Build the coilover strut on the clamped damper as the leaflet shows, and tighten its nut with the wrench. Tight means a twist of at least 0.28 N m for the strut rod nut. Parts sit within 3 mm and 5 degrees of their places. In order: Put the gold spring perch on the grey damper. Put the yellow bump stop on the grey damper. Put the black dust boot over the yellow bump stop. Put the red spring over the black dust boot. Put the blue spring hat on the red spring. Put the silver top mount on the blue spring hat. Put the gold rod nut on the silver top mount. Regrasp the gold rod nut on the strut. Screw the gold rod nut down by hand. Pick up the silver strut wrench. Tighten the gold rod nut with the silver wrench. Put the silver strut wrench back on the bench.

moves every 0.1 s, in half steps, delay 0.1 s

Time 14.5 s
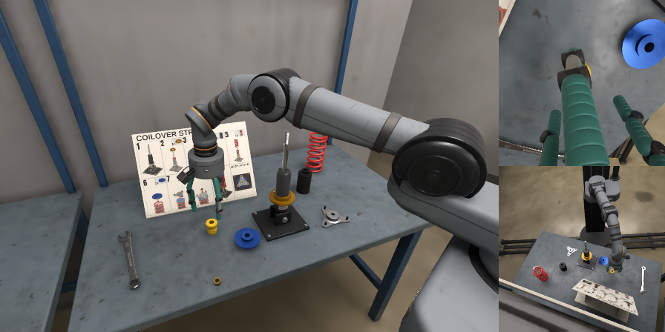C531 R470634408500600500599500512084e513533377

R499550502
R499552502
R498552499
R497546500
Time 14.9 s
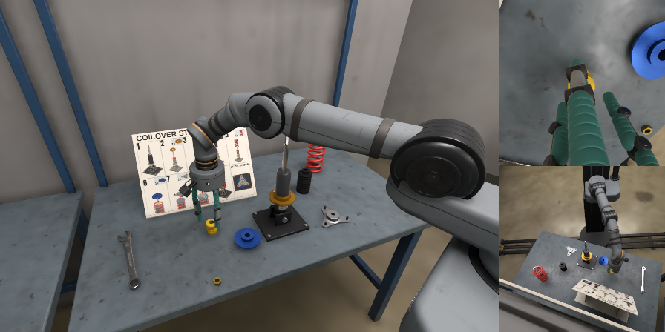C531 R470643408500600500599500512056e512542378

R499536502
R500520503
hold
hold
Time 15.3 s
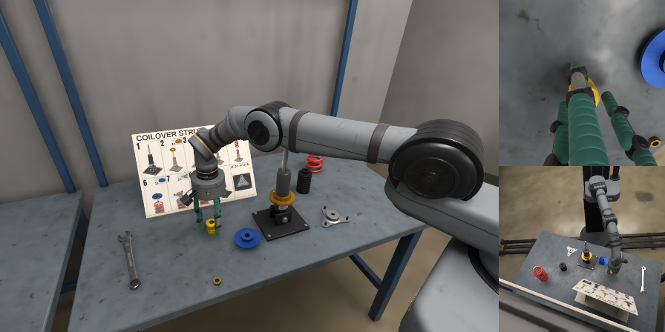C531 R470651408500600500599500512052e512549378

hold
R498500499500500500481
hold
hold
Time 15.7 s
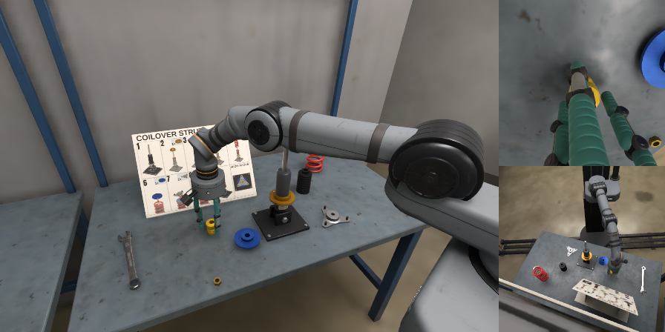C531 R469651408500600500599500512049e512549378

hold
hold
hold
R502500501500500500495
